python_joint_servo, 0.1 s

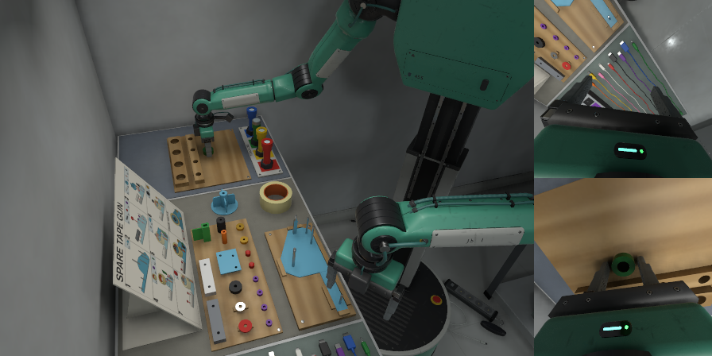R joints -13 29 46 68 28 -81 -8, 230 -751 16, -2 -1 -100, 68 73 -2, 53. L joints 72 15 -87 74 74 -83 59, 652 31 253, 0 0 -100, 0 100 0, 110. Torso joints 931. Base. Camera 1105 118 929, -62 -42 -66, -57 82 1
right.servo_j([-0.222, 0.511, 0.803, 1.181, 0.497, -1.418, -0.137])
right.gripper.move(0.053)
left.servo_j([1.256, 0.269, -1.527, 1.285, 1.289, -1.448, 1.028])
left.gripper.move(0.110)
torso.move(0.931)
base.move(0.000, 0.000, 0.000)

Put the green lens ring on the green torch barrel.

right.servo_j([-0.220, 0.512, 0.802, 1.176, 0.498, -1.418, -0.138])
right.gripper.move(0.037)
